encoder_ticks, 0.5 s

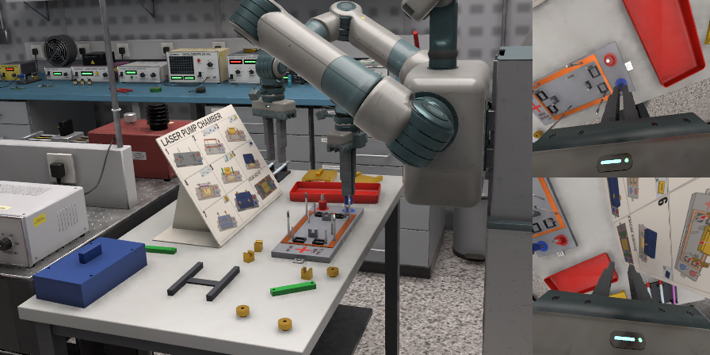R joints 120 37 -118 116 -72 72 6, 528 -180 123, 0 0 -100, 91 -42 0, 32. L joints 124 -6 -110 132 -76 52 111, 294 -73 71, 0 1 -100, -28 -96 -1, 8. Torso joints 642. Base. Camera -103 1553 633, 34 -89 -29, -94 -34 -5
3418,2467,705,3372,1234,2872,2111,32,3461,1974,800,3545,1187,2638,3306,8,642,0,0,2048

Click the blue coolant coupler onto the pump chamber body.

3418,2467,706,3372,1234,2872,2111,32,3453,1975,791,3546,1173,2630,3310,0,642,0,0,2048
